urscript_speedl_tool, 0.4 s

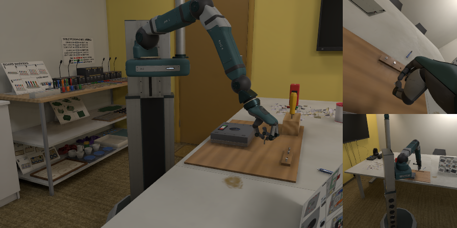R 356 353 1051, -4 100 3, 75 5 -66, 0, tips 17 35 106, 19 54 108, 6 44 68. Base. Camera 416, 0 22 97, 100 1 0

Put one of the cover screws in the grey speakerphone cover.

speedl(in_tool([0.015, -0.218, -0.021, 0.00, 0.00, -0.04]), a=5)
rq_move(254)
set_thumb([0.000, 0.003, 0.000])
set_index([0.002, -0.002, -0.002])
set_middle([0.000, 0.000, -0.002])
set_base([0.000, 0.000, 0.000])
